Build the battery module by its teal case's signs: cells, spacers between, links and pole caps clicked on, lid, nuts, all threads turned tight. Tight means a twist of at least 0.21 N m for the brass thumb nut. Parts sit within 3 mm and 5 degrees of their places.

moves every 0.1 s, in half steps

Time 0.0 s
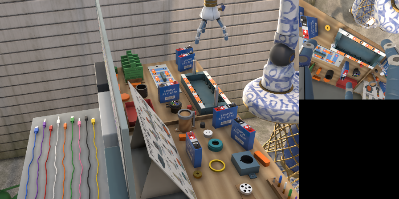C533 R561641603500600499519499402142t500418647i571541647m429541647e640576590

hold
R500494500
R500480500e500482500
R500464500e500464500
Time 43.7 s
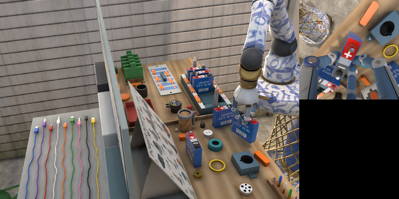C533 R577676489500600500411500454018t500471647i511508642m500508645e606579553

R535398559
R545412582500498500500t500531485m520475477
R550436603501490498500
R547458617503478499500
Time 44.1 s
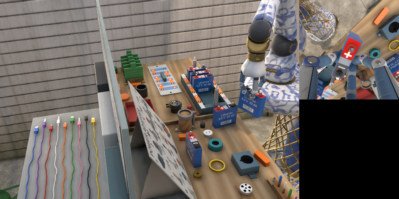C533 R587660507499600499414499449018t500471647i510508642m500508645e623567569

R535480628503462499500m519474477
R519494634503448499500
R494508632503440499500
R473518630505436498500m519473478
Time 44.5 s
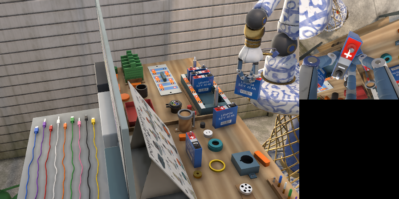C533 R589661534499600499439499421018t500471647i510508642m500508645e644564581

R448522622505436498500
R430524613504436500500m518472478
R414526602504436500500
R404526590504436500500
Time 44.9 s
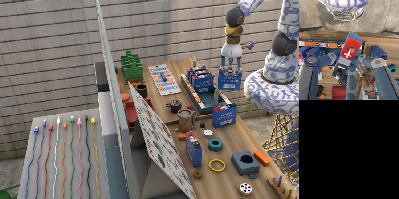C533 R574666556500600501480501402017t500470647i510508642m500508645e641564582

R398528575504438500500
R404528563504442500500t501531484m517471477
R428526544504456502500
R455522526502472501500
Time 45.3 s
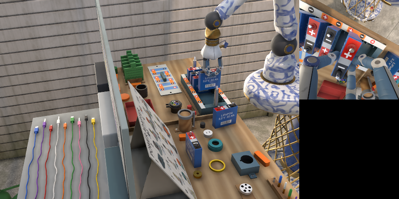C533 R557672567500600502516502401017t500470647i510508642m500508645e624566581

R480514512502486501500
R493504505t501532484m516471478
hold
hold
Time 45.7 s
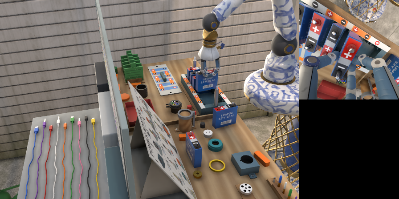C533 R555674568500600503520503402017t500470647i510508642m499508645e621567581

hold
R497500501502504501500t501532484m515471479
R496502503502508501500
R496502503500508500500
R498502504500508500500t501532484m514470480
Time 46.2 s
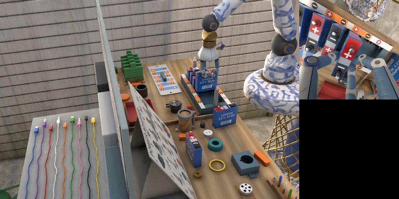C533 R554675569500600503516503401017t500470647i510508642m499508645e620567580

R498504504502508501500
R499506502
R500506500500502500500
R500506500t501532483m513470480
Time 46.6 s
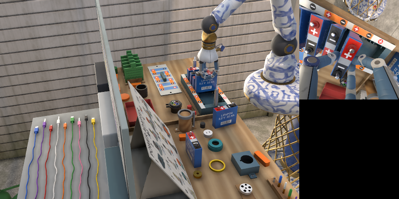C533 R554677569499600504512504401017t500470647i509508642m499508645e619567580

R500506500
R500506500t501532483m512469480
R500508500t501532483
R499508502t501532484m512469481
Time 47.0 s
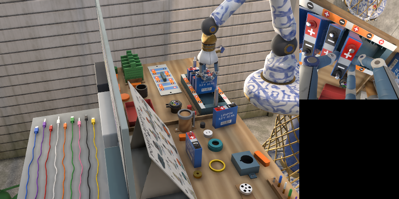C533 R554679569500600503512503401017t500470647i509507642m499507645e618568580

R500508500t501533483
R502508501t501533483m511469481
R500508500502502501500t501533483
R500506500t501533483
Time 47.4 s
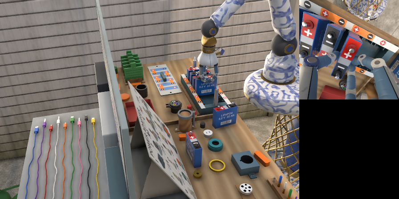C533 R554681569499600503512503401017t500470647i509507642m499508645e616568580

R500506500504500502500t501533483
R500506500t501533483
R500506500t501533483
R500506500503500499500t501533483m511469482
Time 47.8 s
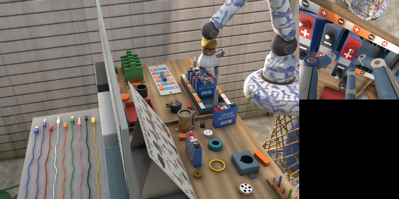C533 R554683568499600504512505401017t500470647i509507642m499508645e615569579

R501506498t501533483
R501506498504500502500t502533483m510469482
R500506500t502533483
R500504500t502533483
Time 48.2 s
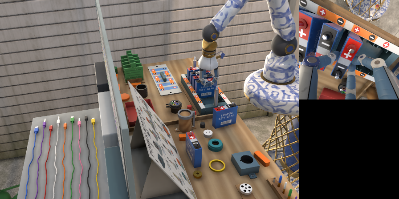C533 R554685568498600506512506401017t500470647i509508642m499508646e614569579

Rt502533483
Rt502533483
Rt502533483
Rt502533483
R500502500t501518493i490493493m508485491
Rt500499500i499500500m501500500
Ri501500500m499500500
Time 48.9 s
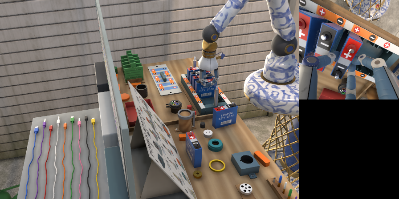C533 R554685568498600506512506401019t500468647i510508642m498508646e614569579

Rt500499500i501501500m498501500
Rt500499500i502501500
R501502498t500498500i502501500m497501500
Rt500494500i509504502m488503500
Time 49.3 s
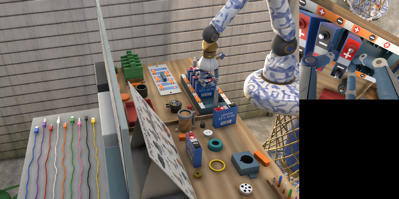C533 R554686568498600507512507401023t500466647i512509642m496510646e614569578

Rt500493499i511505503m481505500
Rt500493499i511505503m480506500
Rt500493500i508503503m486504501
R501498503
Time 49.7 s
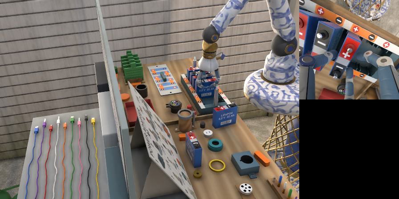C533 R554686567498600507512507401045t500464645i524514646m476515646e613569578

R501496503t500493501i503501501
R499486502t500493501
R499470502t500493501m499500500
R503454490t500488501i505503500m494503500
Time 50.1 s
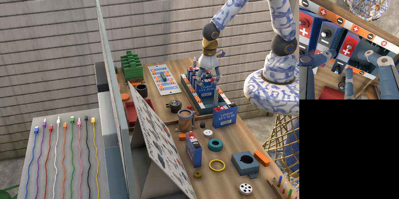C533 R554682567498600507512507401051t500459646i526515646m475515647e615568579

R508442471t500488500i505503500
R514440442499496497500t500497500
R521444412496492498500t500505500m498501500
R526456394496490498500t500509500
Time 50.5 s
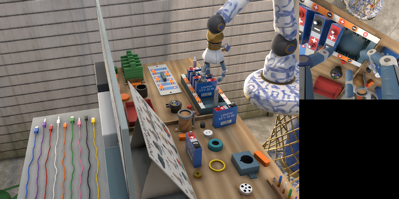C533 R558670553498600505516505401061t500454647i530518647m469518647e622566578

R527466388496488498500t500508500
R529476384495488497500t500507500
R529484382495488497500t500506500
R529496391495488497500
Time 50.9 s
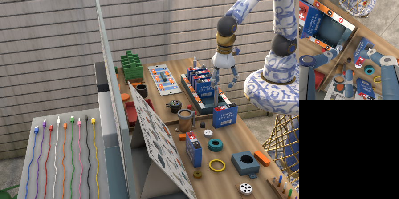C533 R564665529499600503525503403056t500463647i531518647m469518647e622567573

R525516405495490497500
R518530430494492499500
R509536462496494500500
R505528487
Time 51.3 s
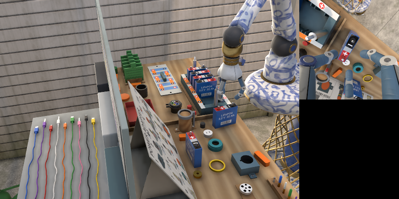C533 R567671516500600501530501405055t500464647i531518647m469518647e617570568

R501514498
hold
hold
R500514500498498499500
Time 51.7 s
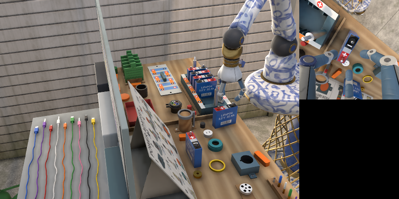C533 R567672516500600500530500405055t500464647i531518647m469518647e616570567

R500530500500496500500
R500538500500496500500
R502538501500496500500
R502536501
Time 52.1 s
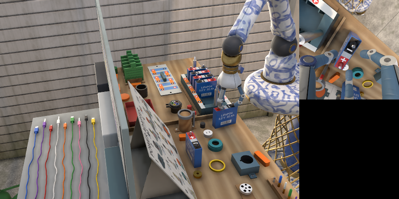C533 R567680516500600500533500405055t500464647i531518647m469518647e613572565

R500536500t500503500i498499500m503499500
R500532500t500505500i496498500m504497500
R500528500t500505500m504497500
R502516501t500505500i496498500m504497500
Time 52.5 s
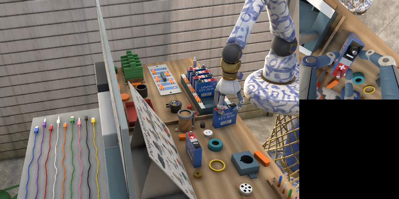C533 R567687516500600500533500405046t500469647i527516647m473515647e609573563

Rt500505500i496497500m505498500
R500500500t500505500i496497500m505498500
Rt500501500i496497500m505498500
Rt500499500i496498500m504497500
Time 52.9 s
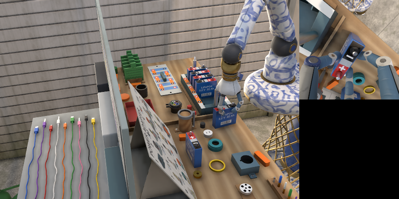C533 R567687516500600500533500405038t500471647i523513647m478514647e609574563

Ri496498500m504497500
Ri500500499m505497500
Ri501500500m505496500
Rm505496500
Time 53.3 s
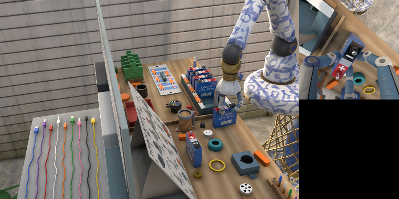C533 R567687516500600500533500406036t500470647i522513646m481512648e609574563

Rm506496499
Rt500506498i495497498m507495496
Rt500517494i481489491m519488488
Rt500527488i471483482m528482479
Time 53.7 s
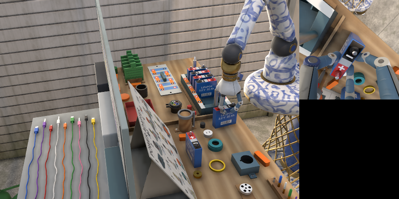C533 R567687516500600500533500406025t500472647i515511644m489510645e609574563

Rt500529485i472482480m528480477
Rt500531484i482483486m520480483
Rt500530486i482484486m520481482
Rt500529486
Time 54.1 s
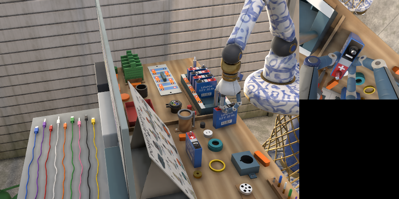C533 R567687516500600500533500405018t500472646i508510641m496510642e609574563

Ri482484485
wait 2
R501480503
R499456502
R499424502
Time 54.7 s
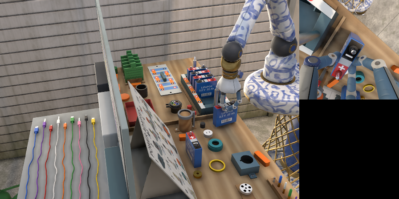C533 R567683516500600500533500406018t500472646i508510641m497510642e611572564

R499398506500502500500
R495378513502504501500
R493374521502506501500
R490376537502506501500
